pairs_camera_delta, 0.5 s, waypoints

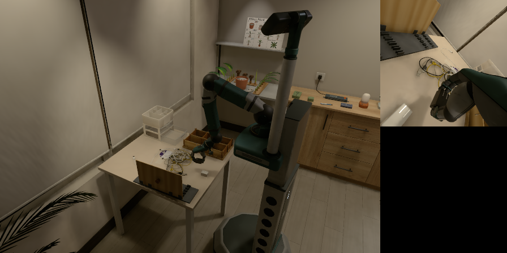R 56 228 1736, 2 84 55, -93 -18 31, 39, tips 15 18 124, 24 71 126, 7 72 125. Base. Camera 1151, 0 -86 -51

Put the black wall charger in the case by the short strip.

position x=+0 y=-90 z=+51 rotation rx=-1.3 ry=+11.1 rz=+7.5 grip=-15 thumb thumb_x=+1 thumb_y=+20 thumb_z=-4 index index_x=-1 index_y=-11 index_z=-2 middle middle_x=+0 middle_y=-11 middle_z=-3 | base forward=+0 left=+0 turn_left=+0.0
